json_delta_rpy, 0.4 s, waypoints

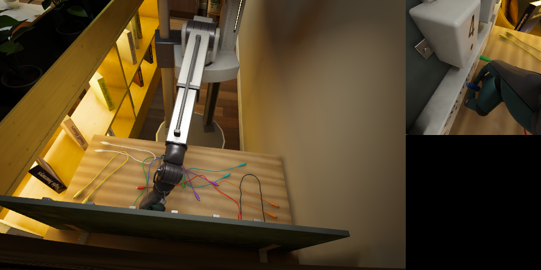R 806 -245 50, 52 18 -84, -16 -94 -31, 0, tips 18 32 105, 19 61 103, 7 32 70, -8 29 65, -17 31 57. Base. Camera 1011 -161 899, -57 15 -81, 12 99 9

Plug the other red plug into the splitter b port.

{"arm": {"position": {"x": 0.1, "y": 0.3, "z": -0.4}, "grip": 0.09, "thumb": {"thumb_x": -0.5, "thumb_y": -4.1, "thumb_z": -0.8}, "index": {"index_x": -1.4, "index_y": 6.5, "index_z": 1.4}, "middle": {"middle_x": -1.0, "middle_y": 3.6, "middle_z": 14.0}, "ring": {"ring_x": -0.7, "ring_y": 2.3, "ring_z": 12.1}, "little": {"little_x": -0.9, "little_y": 0.9, "little_z": 12.3}}, "base": {"forward": 0.3, "left": -0.1, "turn_left": 0.0}}
